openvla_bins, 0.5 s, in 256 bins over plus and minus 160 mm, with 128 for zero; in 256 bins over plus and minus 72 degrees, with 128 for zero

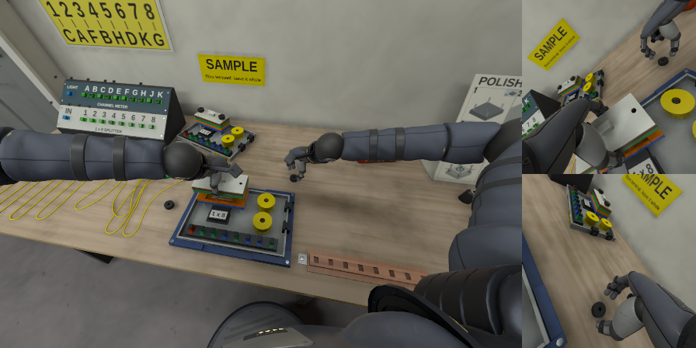R 126 -8 672, 0 67 74, -34 -70 63, 43, tips 15 18 124, 24 76 125, 6 76 125, -10 41 66, -21 39 60. L -123 31 567, -2 67 74, -18 73 -66, 65, tips 16 -6 125, 24 -86 125, 6 -86 126, -10 -43 56, -22 -42 51. Base. Head -15 48. Camera 1333, 0 -67 -74

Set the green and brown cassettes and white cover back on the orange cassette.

128 128 128 128 128 128 112 128 128 128 128 128 128 128 128 128 128 128 128 128 128 128 128 130 131 128 128 128 133 128 128 128 128 128 128 128 128 128 128 128 128 128 128 128 128 128 128 128 128
